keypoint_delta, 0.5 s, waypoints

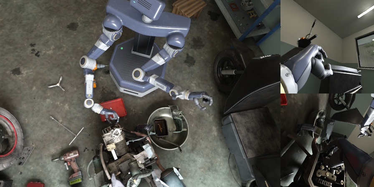R -42 1352 297, 39 43 -81, 91 -4 42, 15, tips 15 32 124, 24 62 125, 6 62 125, -10 40 66, -22 39 59. L 511 964 315, 57 -4 -82, -40 86 -32, 12, tips 18 -28 106, 17 -66 108, 6 -43 74, -10 -40 66, -22 -39 60. Base. Camera 1641, 10 92 37, 99 -11 0

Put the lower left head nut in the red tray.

R500502502509528518493469479t500500500i500500500m500500500r500500500l500500500 L500500500498504498502496501t500500500i500500500m500499499r500500500l500500500 B500500500
